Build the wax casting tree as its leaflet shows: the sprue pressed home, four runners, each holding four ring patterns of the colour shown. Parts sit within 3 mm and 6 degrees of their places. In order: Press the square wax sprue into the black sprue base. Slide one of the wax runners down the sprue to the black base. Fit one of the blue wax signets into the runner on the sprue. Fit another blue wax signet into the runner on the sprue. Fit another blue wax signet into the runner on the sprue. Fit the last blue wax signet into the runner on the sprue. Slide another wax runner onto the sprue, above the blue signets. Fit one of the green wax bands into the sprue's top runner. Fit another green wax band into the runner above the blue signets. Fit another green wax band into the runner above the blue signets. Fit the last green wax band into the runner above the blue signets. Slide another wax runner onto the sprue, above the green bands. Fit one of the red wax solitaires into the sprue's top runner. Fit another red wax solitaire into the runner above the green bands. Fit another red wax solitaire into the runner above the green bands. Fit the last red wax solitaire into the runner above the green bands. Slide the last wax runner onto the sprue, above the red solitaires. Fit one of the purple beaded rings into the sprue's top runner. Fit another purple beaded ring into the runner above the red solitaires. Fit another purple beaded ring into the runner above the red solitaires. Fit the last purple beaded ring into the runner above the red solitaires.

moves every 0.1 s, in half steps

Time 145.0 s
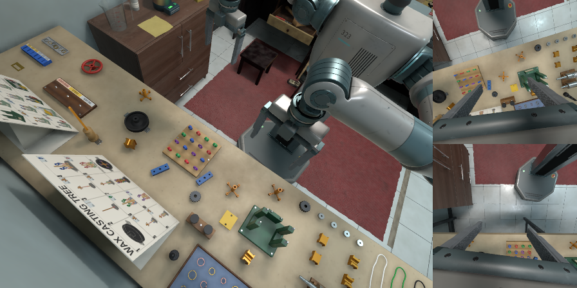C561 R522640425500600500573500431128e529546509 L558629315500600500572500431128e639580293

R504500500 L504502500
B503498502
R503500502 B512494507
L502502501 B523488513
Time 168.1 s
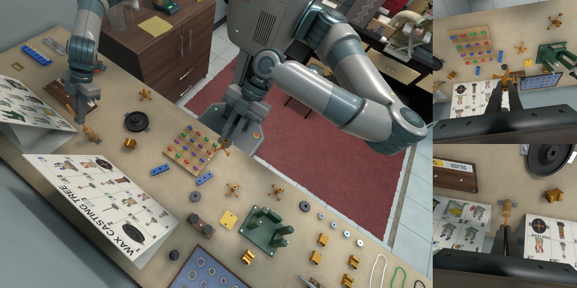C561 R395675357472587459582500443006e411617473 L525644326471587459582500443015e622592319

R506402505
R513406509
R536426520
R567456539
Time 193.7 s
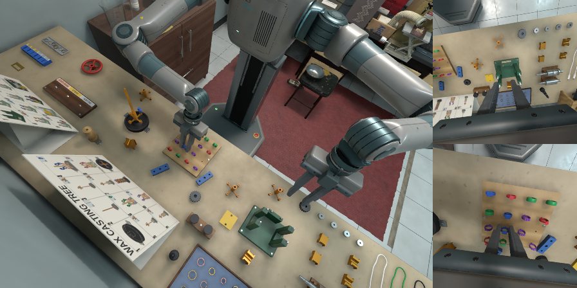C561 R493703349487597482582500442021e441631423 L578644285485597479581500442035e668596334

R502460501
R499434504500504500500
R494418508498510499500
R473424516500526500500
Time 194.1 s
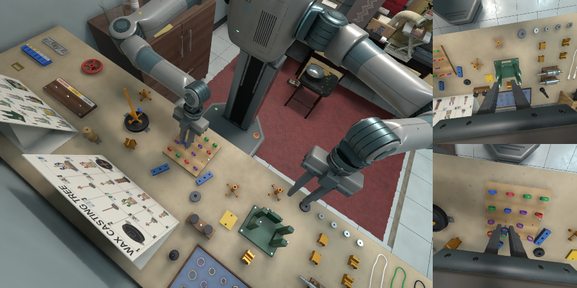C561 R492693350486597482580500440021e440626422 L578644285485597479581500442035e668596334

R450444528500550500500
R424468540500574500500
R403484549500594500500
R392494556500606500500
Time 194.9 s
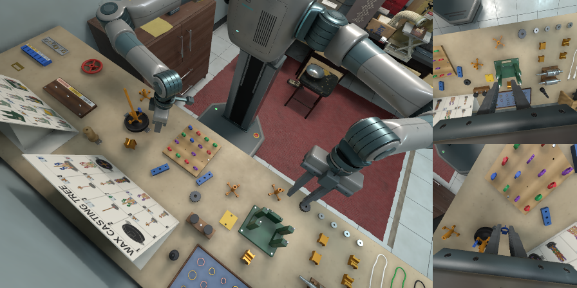C561 R462687364478597502488500401021e429621433 L578644285485597479581500442035e668596334

R381504578500608500500e459488557
R394512575500588500500
R414518564500560500500
R443522546502534501500
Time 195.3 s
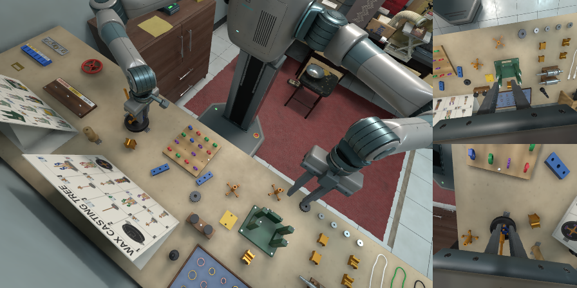C561 R445689375481598512445500416021e422619445 L578644285485597479581500442035e668596334

R468516525
hold
hold
hold
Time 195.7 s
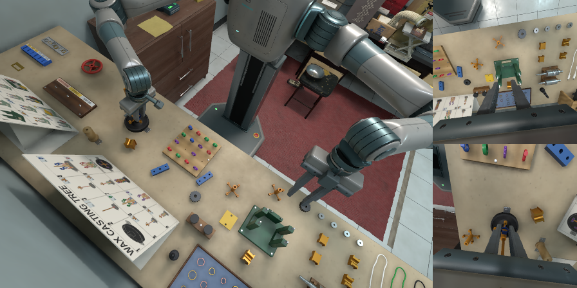C561 R443691377481597513442500419021e421620447 L578644285485597479581500442035e668596334

hold
R500506503503500497500
R502510501505500494500
R502512501
hold
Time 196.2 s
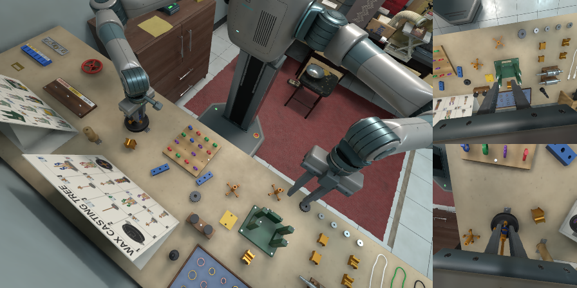C561 R443692377483597516442503419021e421621447 L578644285485597479581500442035e668596334

R502508504501498498500
R502506504
R502506504
R500506503
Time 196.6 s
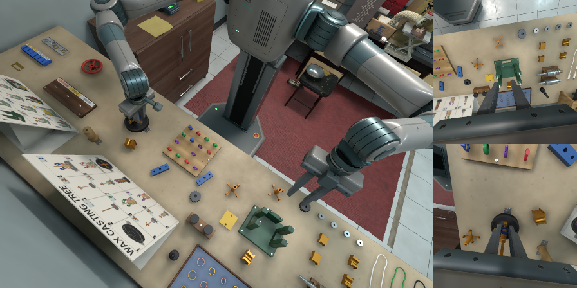C561 R443693377484597516442504418021e421621447 L578644285485597479581500442035e668596334

R500506503
R500508503
R502510501
R503510503
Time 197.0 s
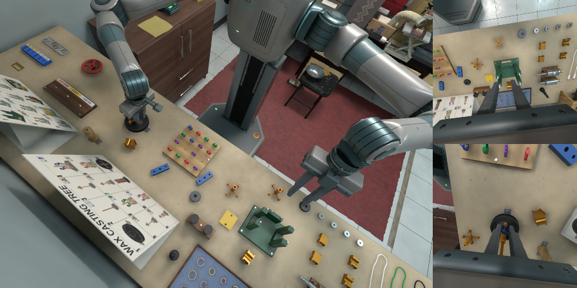C561 R443694377484597516442504418021e421622447 L578644285485597479581500442035e668596334

R503508503
hold
hold
hold
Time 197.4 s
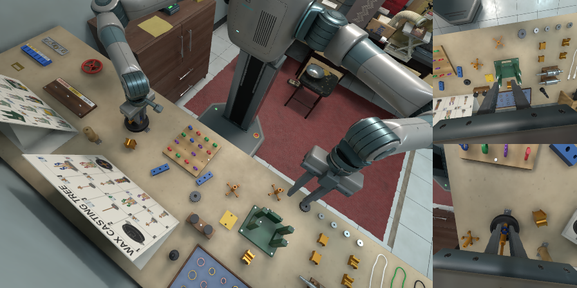C561 R443695377484597516442504418021e422622446 L578644285485597479581500442035e668596334

R500502503500500500514
hold
hold
hold
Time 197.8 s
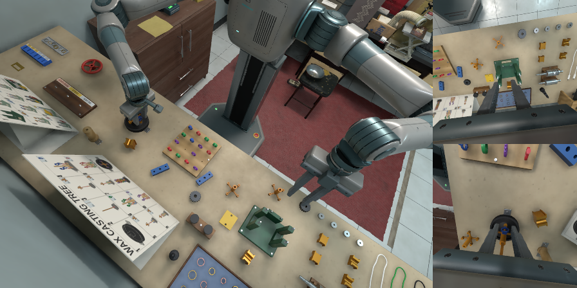C561 R443695377484597516442504418035e422622446 L578644285485597479581500442035e668596334

R504498501
R518486491
R537472479
R559462461497500500500
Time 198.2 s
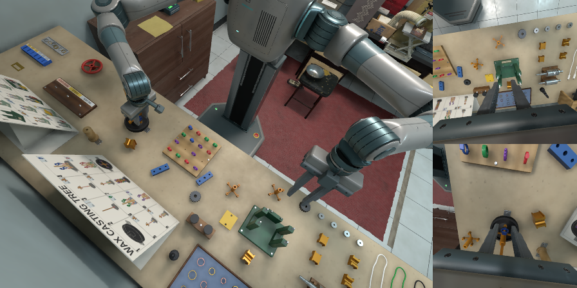C561 R445693375484597516442504418035e423622444 L578644285485597479581500442035e668596334

R579460454497506500500e542466423
R596468461499530502500e549466418
R606478477499558502500e549460421
R612490498499588502500e544482435
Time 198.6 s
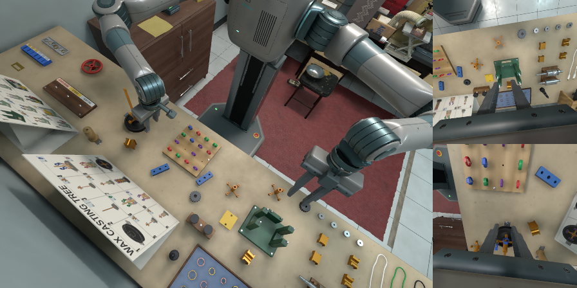C561 R459688369485597517432503426035e428616434 L578644285485597479581500442035e668595334

R609496514499608502500
R608502524499618502500
R609504527499622502500
R609504527499624502500
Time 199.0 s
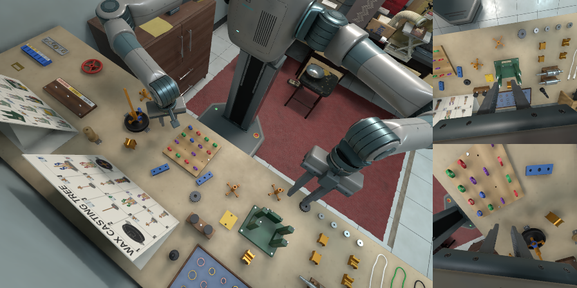C561 R476687371496597522402501479035e432617429 L578644285485597479581500442035e668596334

R609504527500622500500
R600512524502614501500
R586524523503600500500
R560546516502572501500
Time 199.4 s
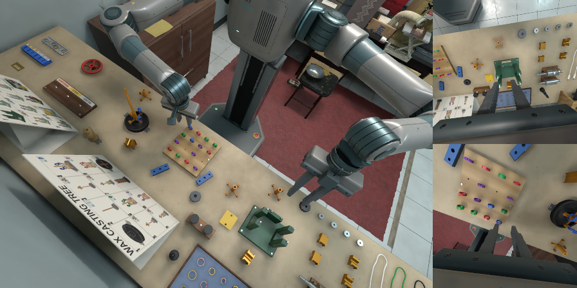C561 R492689374509598520409500541035e434622428 L578644285485597479581500442035e668596334

R538568511500544500500
R518578507500522500500
R508576506
R502552504
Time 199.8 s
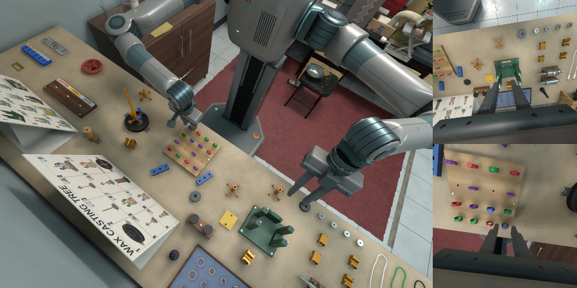C561 R497700375513597519418500558035e435630429 L578644285485597479581500442035e668596334

hold
R500512503
hold
R500502503
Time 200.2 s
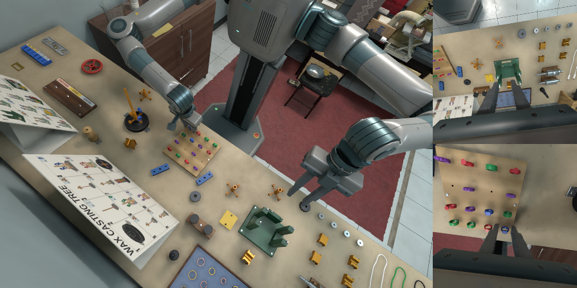C561 R497703375513597518419500558035e435632430 L578644285485597479581500442035e668596334

hold
R500500503500500500465
hold
hold
